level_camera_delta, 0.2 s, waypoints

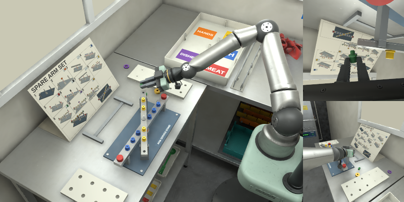R -36 948 993, -91 41 2, 7 21 -98, 13. Camera 1089, 0 73 68, 100 0 0

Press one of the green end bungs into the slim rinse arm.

R508498482475504518487
